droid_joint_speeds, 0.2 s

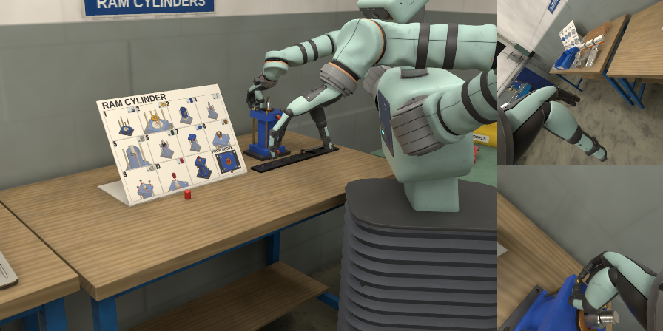R joints 120 104 -118 114 -140 82 -113, 475 -483 155, 0 0 -100, 63 -77 0, 6, tips 14 27 90, 14 54 93, 6 37 62. L joints 74 147 -50 132 129 -69 57, 328 436 309, 0 0 -100, -94 -35 0, 81, tips 13 10 103, 18 -89 104, 3 -90 105. Torso joints 203. Base. Camera 346 1295 576, 8 -94 -33, -100 -9 1

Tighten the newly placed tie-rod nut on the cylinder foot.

[0.37, -0.60, -0.45, -0.31, -0.01, 1.03, 1.06, 1.00, 0.010, 0.036, -0.025, 0.014, -0.056, -0.032, 0.000, 0.004, -0.011, 0.00, 0.00, 0.01, -0.01, 0.01, -0.01, -0.01, 0.00, 0.000, 0.000, 0.000, 0.000, 0.000, 0.000, 0.000, 0.000, 0.000, -0.003, 0.000, 0.000, 0.00]
